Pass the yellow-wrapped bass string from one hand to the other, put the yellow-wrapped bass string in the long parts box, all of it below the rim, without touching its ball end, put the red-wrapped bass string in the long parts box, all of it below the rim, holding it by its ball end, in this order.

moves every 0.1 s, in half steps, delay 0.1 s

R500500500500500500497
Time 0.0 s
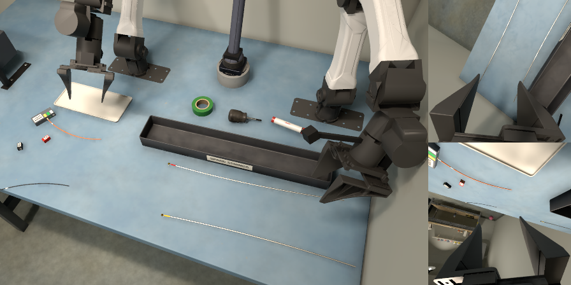C555 R411670403481569431593536511075 L547670336466590472501531595075

R510494495502494500500 L498500500498508498500
R525486487506484497491 L494500503495518494494
R552474475512466495500 L490502505491538489500
R581462464519448492491 L485502508486558483495
R604452459523434490500 L483504510482574480500
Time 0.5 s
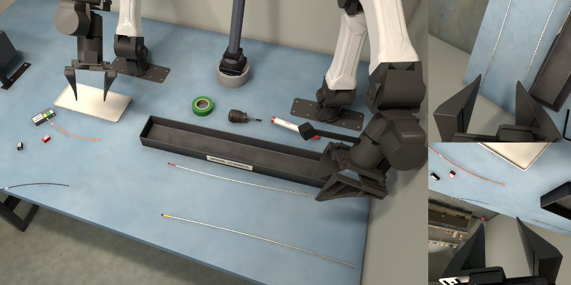C555 R417667400492573432591533525055 L546670336466590473518534592064

R618448460527426489492 L485504510480584478496
R625450467527426489500 L487506507480584480500
R622456477525430489492 L490506505480580482496
R625458487523432488500 L494508503480582482500
R626460497523432488495 L496510498480584482495
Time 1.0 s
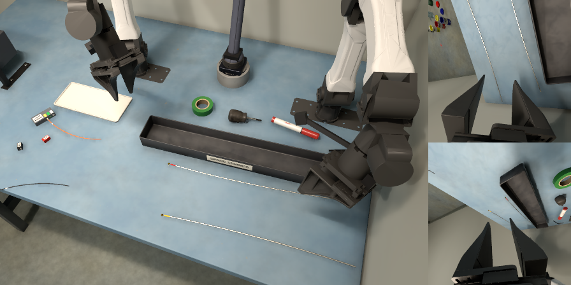C555 R444655391532583455564516576039 L543671338465592481574539555056

R617466504521438488500 L495512494478588482500
R594476510517452490500 L497512490478586484496
R563484510513468493500 L497512488480588486500
R533492507 L496514484481588488495
L496516480481588488500
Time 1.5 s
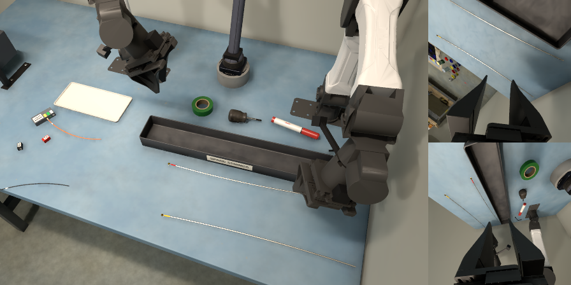C555 R466649392552584483530501595034 L542674336467594490594532487042

L493516475479588490496
L489518471481588492500
L487520469481590492495
L485520467481590492500
L480520466481590494496
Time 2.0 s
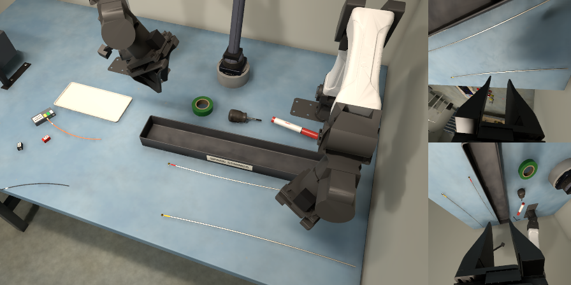C555 R467649392552584484529500596034 L540678330470595498562518424033

L474522464481588496500
L472524465484584498495
L468526467486580497500
L465530469486578497500
L467542475488564499500
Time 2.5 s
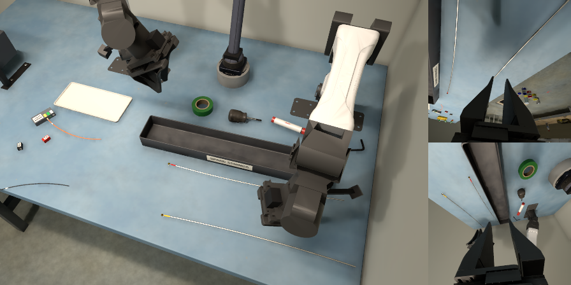C555 R467649392552584484529500596034 L534683322473596505499505400024

L474556483492546501500
L483558490496526500500
L492550497498512498497
L496532498498504500497
L498518500500500500500
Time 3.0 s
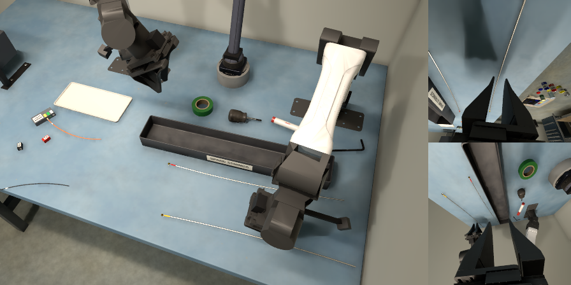C555 R467649392552584484529500596034 L529694320475597507471500404021

hold
hold
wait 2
L498512500500504498494
L498524500502506496500
L500528498
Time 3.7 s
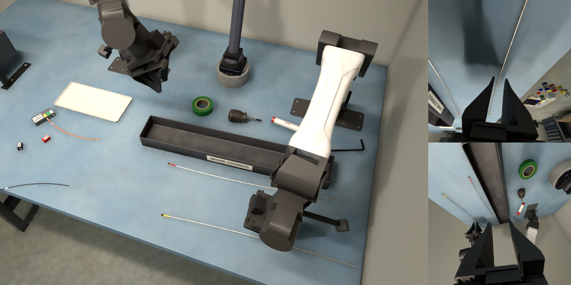C555 R467649392552584484529500596034 L529696320476597508471500404016

L500526498
hold
hold
hold
L500504500500500498485
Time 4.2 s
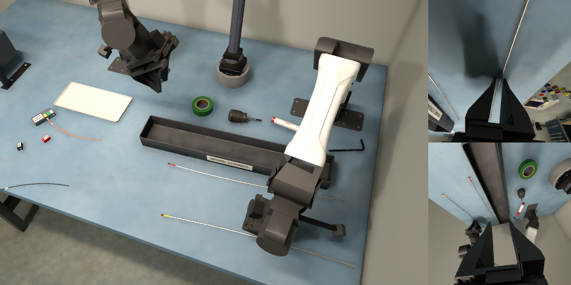C555 R467649392552584484529500596034 L529700320477597509469502405015

hold
L499504494
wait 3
L497500494
L498492496
L498480502498500502500
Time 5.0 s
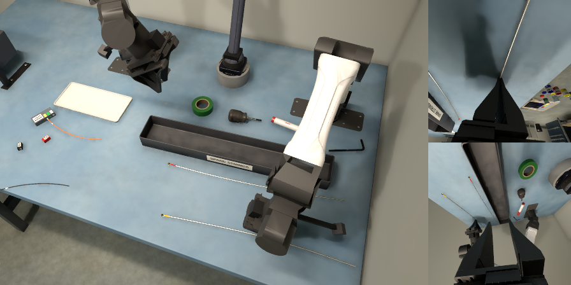C555 R467649392552584484529500596034 L529700320478597510469503405001

L497466514500500504500
L494448535501500510500
L490434555503500514500
R502500500 L486424576506500519500
R506500499 L483420592508500523500
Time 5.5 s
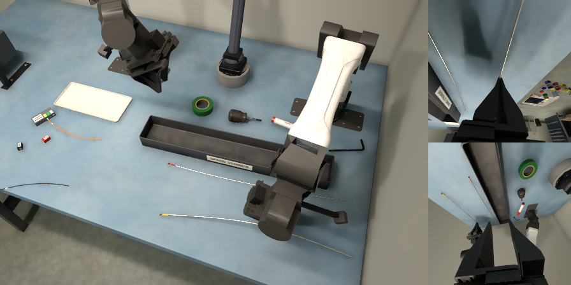C555 R467649392552584484529500596034 L528692326473596510469501405001

R512502499 L482422602506498523500
R524502496500498500497 L481426607504498522500
R539504488500500500497 L481434611500498520500
R554506482500500500497 L482442614498498520500
R566508479 L482450618496496519500
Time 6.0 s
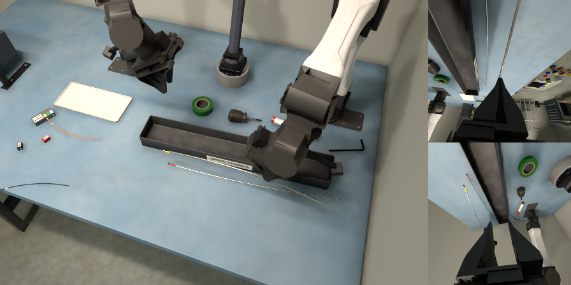C555 R471649391552584485528500596031 L523674348456589512470498405001

R572510478 L481456612493496515500
R566510479 L484464598493496513500
R555508484 L488472580493496511500
R541504488 L492482557
R527502491 L494488539496498504500
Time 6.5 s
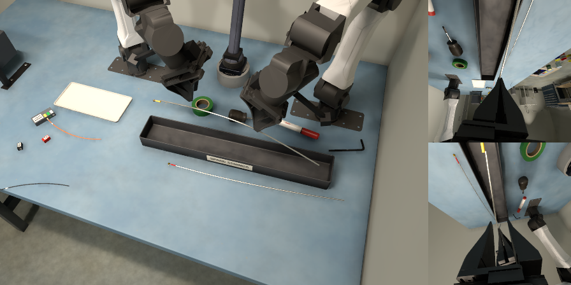C555 R486651387552584485528500596029 L519665372445583507473490404001

R514502495 L498494520
L499496508
hold
R502500498
hold
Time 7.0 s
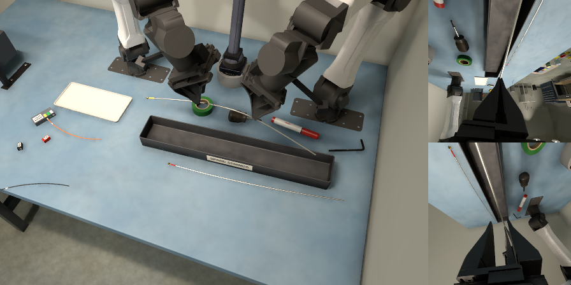C555 R489651386552584485528500596029 L519663377444582505473488404001

hold
hold
hold
R508508499498502500493
R516516500496506500488
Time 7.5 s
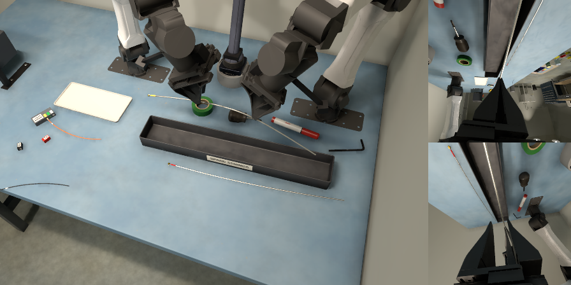C555 R490651386553584485528500596029 L519663377444582505473488404001

R524526498494506499500
R526532495
R522530496
R516522496498502500500
hold
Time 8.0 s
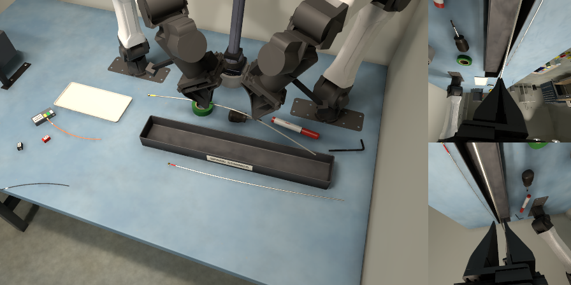C555 R494657385553583481531502595017 L519663377444582505473488404001

R504506500
hold
hold
R500500498500500500483
hold
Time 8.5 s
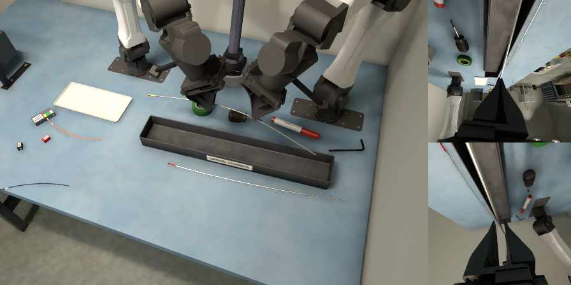C555 R495659385552583480531503595017 L519663377444582505473488404001

hold
hold
hold
hold
L500500498500498500515
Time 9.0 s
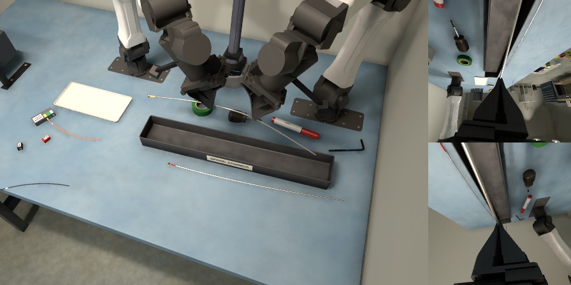C555 R495659385552583480532503595001 L519663377444582505473488404001

hold
hold
hold
L504492500500500500505
L512482499
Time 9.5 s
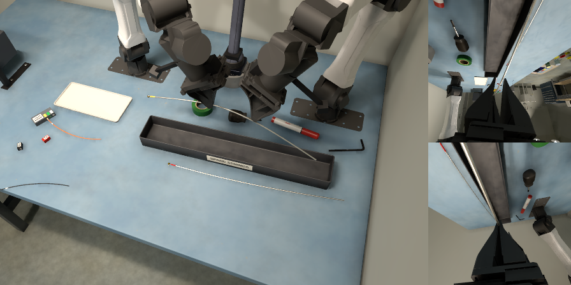C555 R495659385552583480532503595001 L519663377444582505474488404016

L524468498500492502511
L540454498500478504500
L554448496501458506500
L566448497503436508500
L572452495505418510504
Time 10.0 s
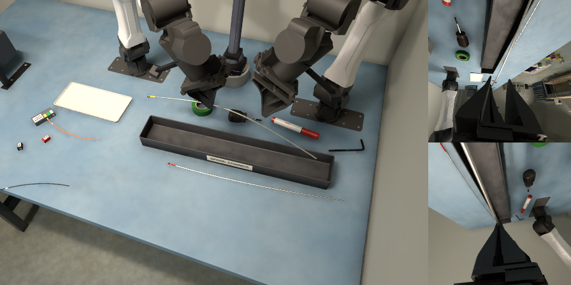C555 R495659385552583480532503595001 L525655376441581497487487402032

L580452496505406514500
L582454496503404514500
L580456498503406512500
L578458498505408512503
L576460498503412512500
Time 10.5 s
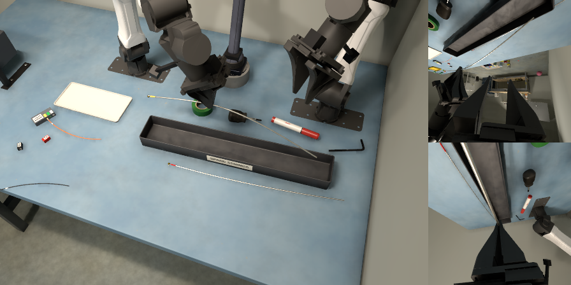C555 R495659385552583480532503595001 L543644374450576459556492418036

L566468499503426512500
L550474501503444508500
L530484501503466506500
L514492501
hold
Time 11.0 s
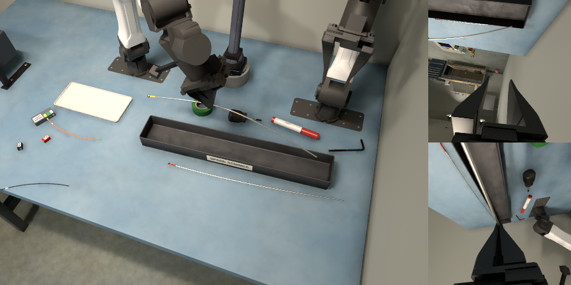C555 R495659385552583480532503595001 L556637374473574439591500459039

L502500502500498500500
hold
hold
hold
hold
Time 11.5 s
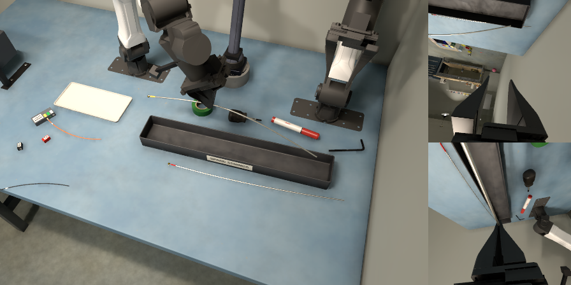C555 R495659385552583480532503595001 L557637374474574438592500461039

R502510498
R502522496
R501544490500498500500
R505564487500496500500
R503578488500496500500
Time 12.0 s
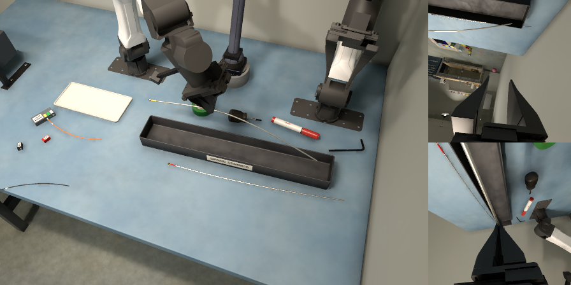C555 R496664384552583481531503595001 L557637374474574438592500461039

R501586488500496502500
R497590494501496506500
R496592500503496508500
R492586503503498510500
R492576505503500510500
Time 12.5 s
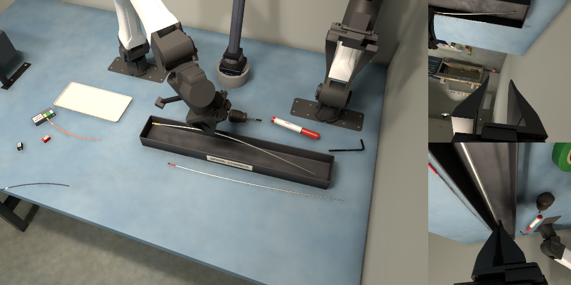C555 R495684383549585483528502596001 L557637374474574438592500461039

R494564505501500508500
R497554506501500506500
R498538504500500504500
R500522500500500504500
R500510500
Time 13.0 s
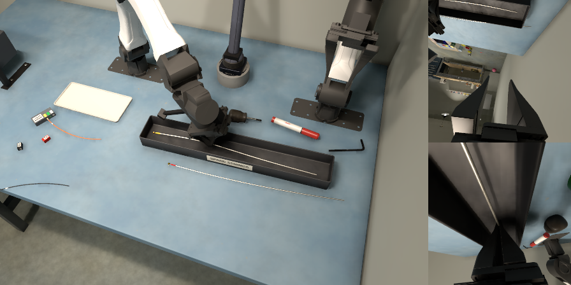C555 R494697384545588484528503596001 L557637374474574438592500461039

hold
hold
R500508498
hold
hold
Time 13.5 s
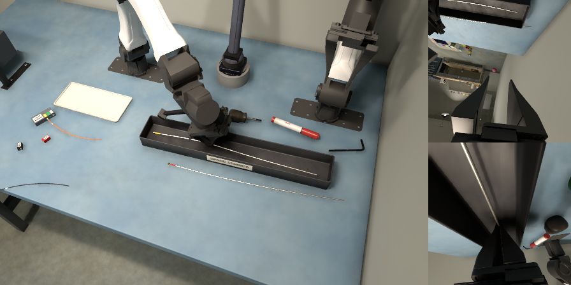C555 R494697384544588485528503596001 L557637374474574438592500461039

hold
hold
hold
hold
hold
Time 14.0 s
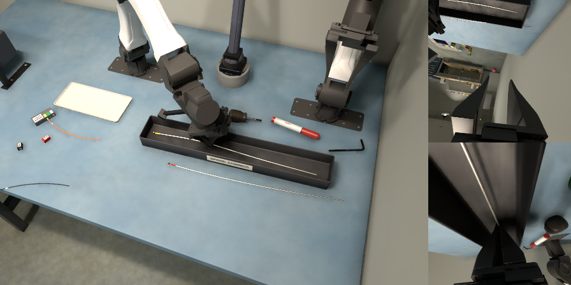C555 R494697384544588485528503596001 L557637374474574438592500461039

hold
hold
hold
hold
hold
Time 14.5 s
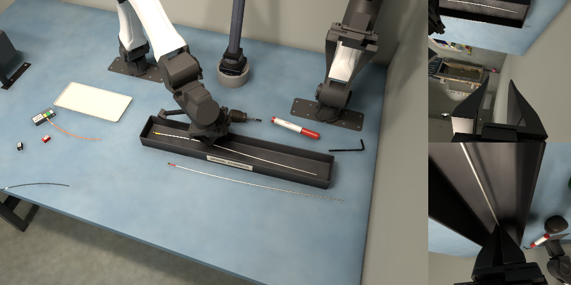C555 R494697384544588485528503596001 L557637374474574438592500461039

hold
hold
hold
hold
hold
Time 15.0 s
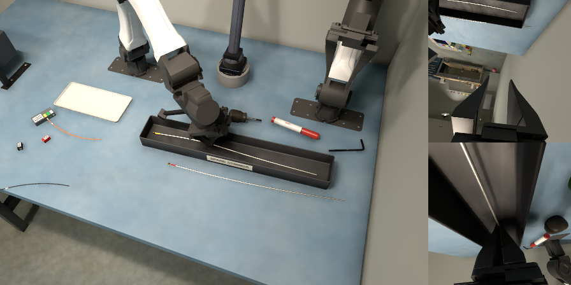C555 R494697384544588485528503596001 L557637374474574438592500461039

hold
R500506498500500500512
hold
hold
hold
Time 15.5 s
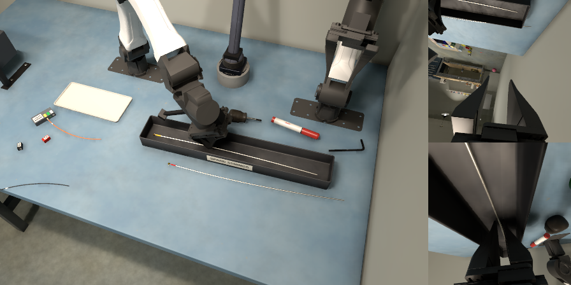C555 R494697384545588484528503596013 L557637374474574438592500461039

hold
hold
R496496502
R490484503500500502503
R478462504500500502503
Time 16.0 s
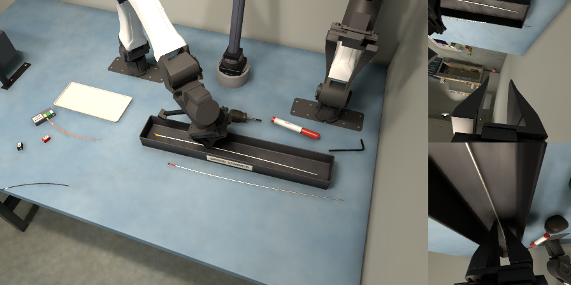C555 R494697384544588484528503596013 L557637374474574438592500461039

R468444499500500502500
R448448485503502506500
R430466469505504512505
R417488452506506516500
R410508443506508517500
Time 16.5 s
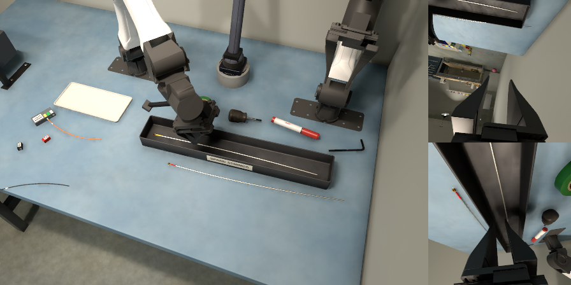C555 R483687381539591486530502595021 L557637374474574438592500461039

R418526446506508516500
R435536456505506512500
R455540470503502510500
R466544485
R473540509
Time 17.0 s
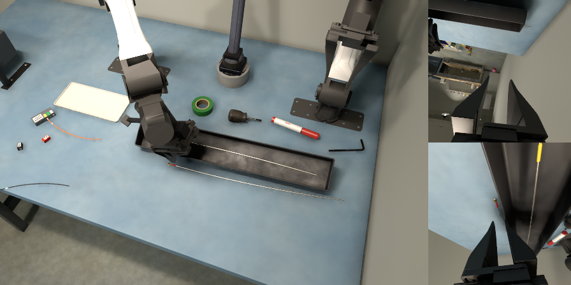C555 R471691368534592483533505594021 L557637374474574438592500461039

hold
hold
hold
hold
R496502504502500504500
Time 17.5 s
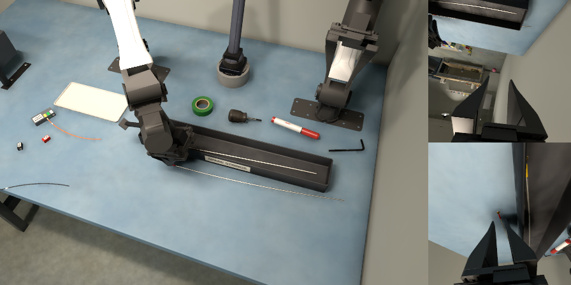C555 R468695370531594487534502594021 L557637374474574438592500461039

hold
R496500500500500502494
R498508500500502502500
R500522502498502504500
R500528502498502504500
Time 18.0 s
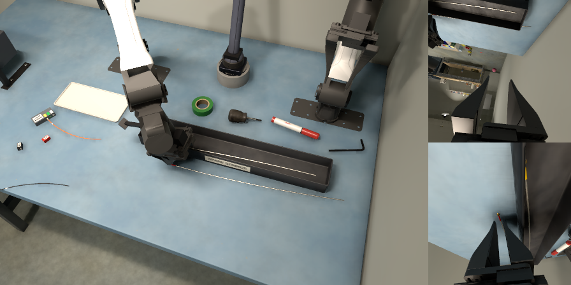C555 R468696370529595487534502594015 L557637374474574438592500461039

R500528502
R500520500
R500514500
hold
hold
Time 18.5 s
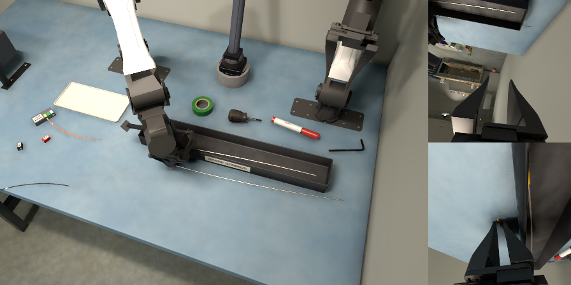C555 R468699371528595486534503594014 L557637374474574438592500461039

R500510500
hold
R500510498
hold
hold
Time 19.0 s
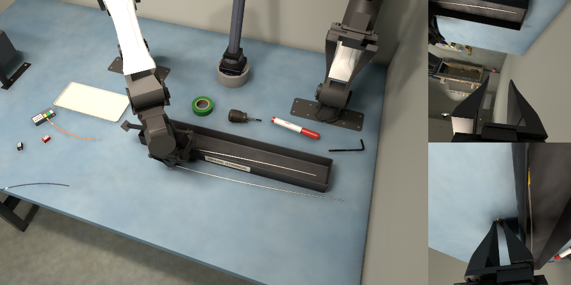C555 R468699371528595486534503594015 L557637374474574438592500461039

R500508500500500502485
hold
R500510502
hold
hold
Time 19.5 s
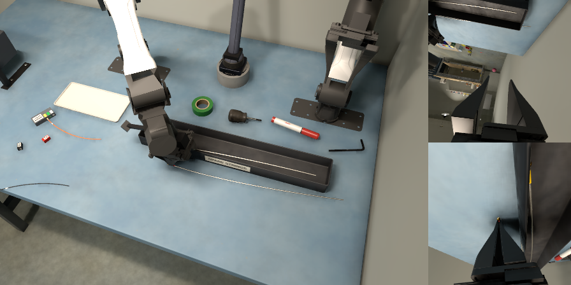C555 R468699370527595486534504594001 L557637374474574438592500461039

hold
R500504502
R500498500
R498482502500500498500
R500466502500500496500
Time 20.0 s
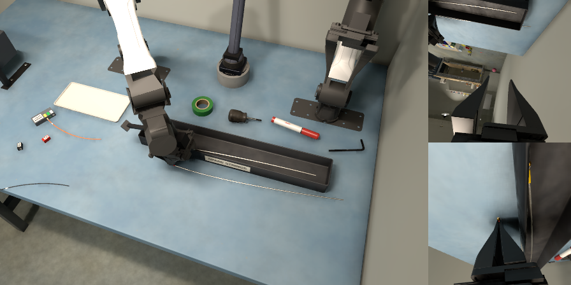C555 R468698370527595486534504594001 L557637374474574438592500461039

R502442502497500492500
R504424500497500488500
R504402498494498483500
R504384498492498477500
R504370500491498473500
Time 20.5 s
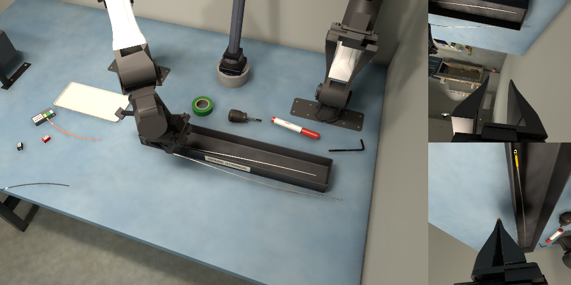C555 R468682370536592483534504594001 L557637374474574438592500461039

R504362502491498471500
R504360504489498469500
R503364508489498469500
R502378522489500471500
R502400536492502477500
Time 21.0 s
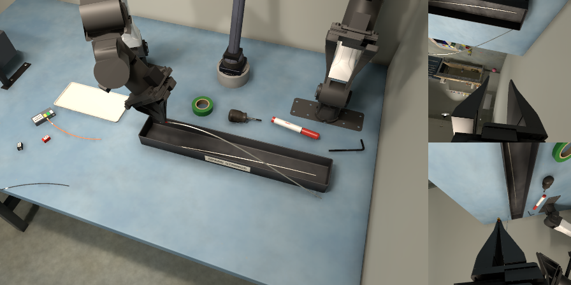C555 R469651371557579476534504594001 L557637374474574438592500461039

R501428546494504481500
R499452552495504486500
R498474557497506490500
R497488553497506494500
R498498542498506496500
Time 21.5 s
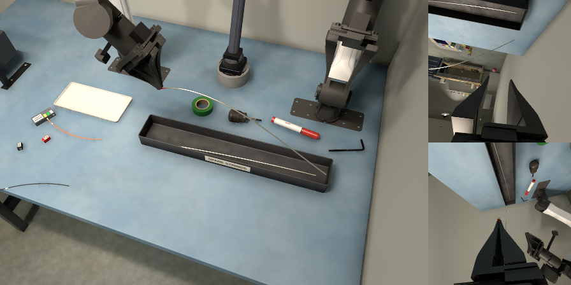C555 R469638382564571471538503592001 L557637374474574438592500461039

R499502530
R500502516
R501500506500502500500
hold
R500498500
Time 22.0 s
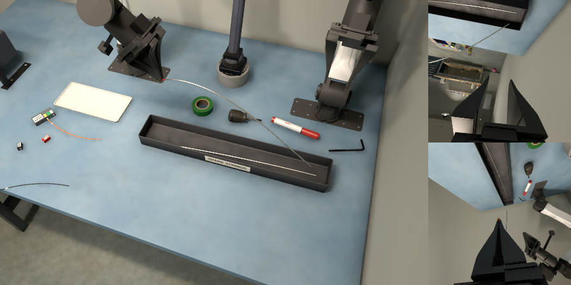C555 R468638387564570469540503591001 L557637374474574438592500461039

hold
hold
hold
hold
hold
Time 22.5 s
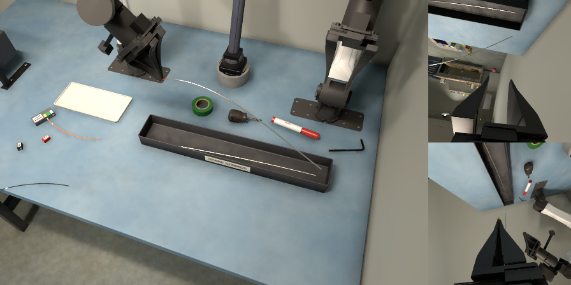C555 R468638387564570469540503591001 L557637374474574438592500461039

hold
hold
hold
hold
hold
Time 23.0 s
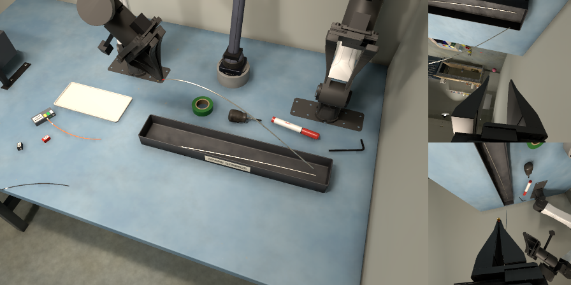C555 R468638387564570469540503591001 L557637374474574438592500461039

hold
R504504502
R510512503500498500500
R515526507500496500500
R517542506500494500500
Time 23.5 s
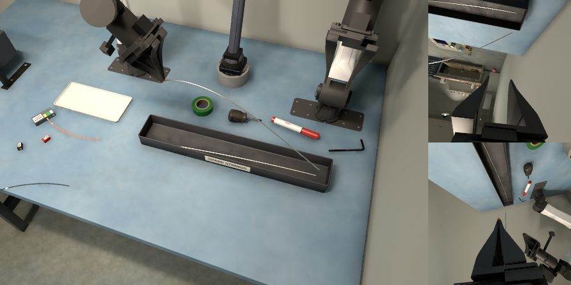C555 R469640388564570470540503592001 L557637374474574438592500461039

R511558507
R505572506500498504500
R491578507503498508500
R481582506503498512500
R473582509506498516500
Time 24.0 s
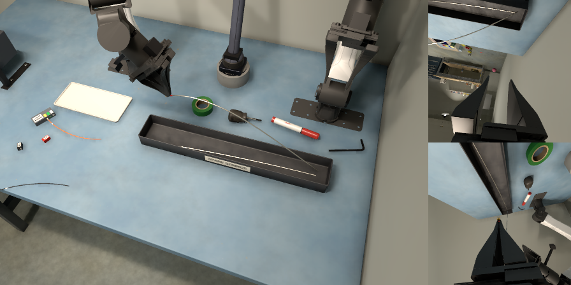C555 R470655390562573473537503593001 L557637374474574438592500461039

R467580509506498519500
R465578510508498521500
R469574509508498521500
R473574509508498521500
R473576507506498521500
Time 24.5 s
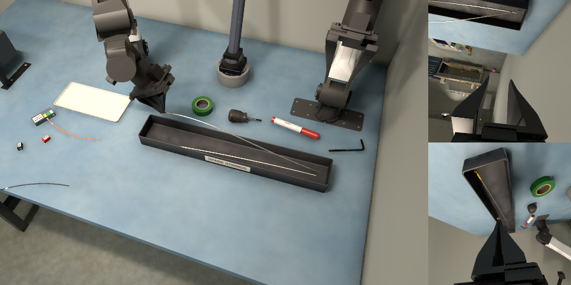C555 R463673392551584478535503594001 L557637374474574438592500461039

R475574507506498521500
R479568506506498519500
R484562506506498519500
R488554503506500517500
R492546503505500514500
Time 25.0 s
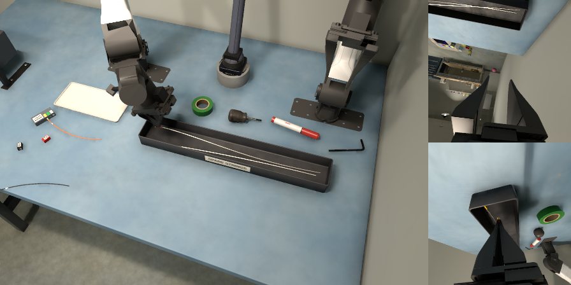C555 R458689394536592484534503594001 L557637374474574438592500461039

R494538503505500512500
R496530500503498510500
R498520500
R500510500500500504500
R500504500
